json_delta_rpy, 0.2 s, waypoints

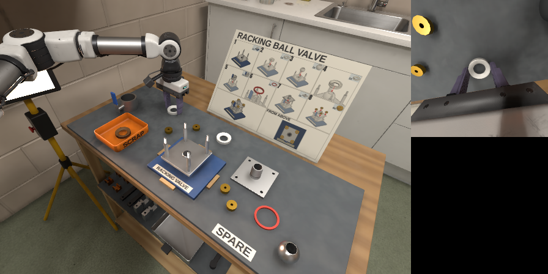R 789 -68 28, 0 0 -100, 13 99 0, 47. Camera 263 -472 504, 65 33 -69, 49 -87 5

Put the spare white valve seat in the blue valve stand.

{"arm": {"position": {"x": -4.4, "y": -2.4, "z": 10.0}, "rotation": {"roll": 0.0, "pitch": -0.1, "yaw": 0.0}, "grip": 0.37}}
